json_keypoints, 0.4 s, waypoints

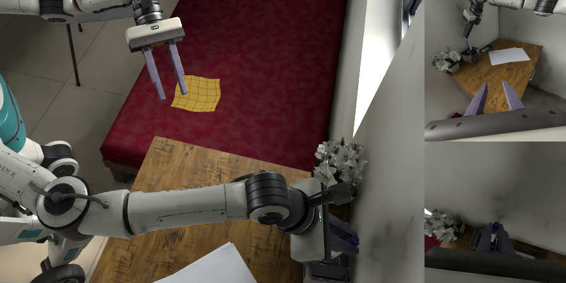R 615 -738 197, 59 -31 -74, -56 -83 -9, 17. L 489 -247 198, -12 -81 -58, -99 10 5, 44. Camera 270 -845 908, 27 50 -82, 87 -49 -1
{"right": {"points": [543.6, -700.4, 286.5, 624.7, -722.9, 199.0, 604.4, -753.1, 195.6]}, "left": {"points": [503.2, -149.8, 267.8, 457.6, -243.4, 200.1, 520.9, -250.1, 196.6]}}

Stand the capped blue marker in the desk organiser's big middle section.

{"right": {"points": [544.3, -701.3, 215.8, 621.0, -730.3, 127.7, 610.0, -746.9, 125.8]}, "left": {"points": [503.4, -150.4, 267.5, 457.8, -243.8, 199.7, 521.1, -250.5, 196.3]}}
